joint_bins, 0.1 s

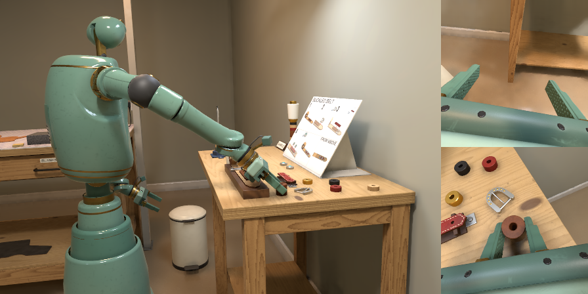R joints 76 83 -104 84 -157 28 72, 490 -650 882, 64 -35 -68, -47 -88 1, 33. L joints -22 4 1 75 134 -21 -137, 295 226 599, 81 -22 -54, -33 -94 -12, 110. Torso joints 339. Base. Camera -80 -1557 1201, 38 91 -17, 92 -39 -4

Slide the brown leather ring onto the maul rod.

128 128 128 128 128 128 128 51 128 128 128 128 128 128 128 255 128 128 128 128
